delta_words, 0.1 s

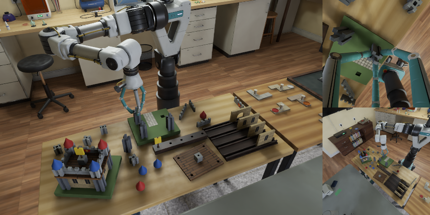R -136 631 791, -1 100 4, -38 -4 93, 25, tips 0 -18 198, 17 8 199, -19 9 199. Base. Camera 720, -2 61 79, 100 4 0

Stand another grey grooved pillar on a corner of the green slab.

R down 4 close 15t500505499i484494495m515495496 B500500500
